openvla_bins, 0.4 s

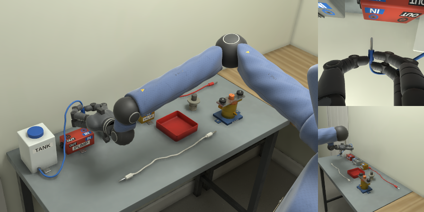R -289 12 1574, -64 -31 70, -76 34 -55, 6, tips 0 -16 158, 15 14 160, -15 10 161. Base. Camera 1072, 6 -82 -56

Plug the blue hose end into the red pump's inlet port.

125 126 131 128 128 134 0 128 128 128 128 128 128 128 128 128 128 128 128
